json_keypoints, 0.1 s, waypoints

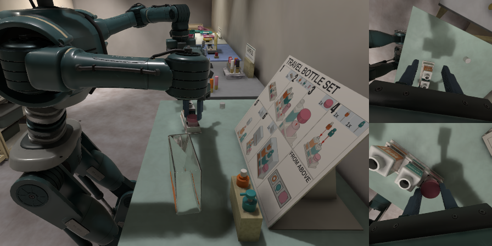R 421 9 64, -1 0 -100, 77 -64 -1, 41. L 411 201 177, 1 1 -100, 100 -1 1, 52. Base. Camera 283 -741 428, 13 88 -46, 99 -15 -2
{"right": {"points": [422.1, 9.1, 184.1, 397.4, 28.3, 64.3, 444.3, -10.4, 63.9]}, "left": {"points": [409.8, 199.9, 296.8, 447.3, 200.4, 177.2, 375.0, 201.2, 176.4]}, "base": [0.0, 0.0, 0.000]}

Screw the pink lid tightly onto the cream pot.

{"right": {"points": [422.4, 10.1, 178.1, 400.5, 25.8, 58.2, 441.3, -7.9, 58.0]}, "left": {"points": [410.5, 199.5, 296.8, 448.0, 200.0, 177.2, 375.7, 200.7, 176.4]}, "base": [-0.1, -0.1, 0.000]}
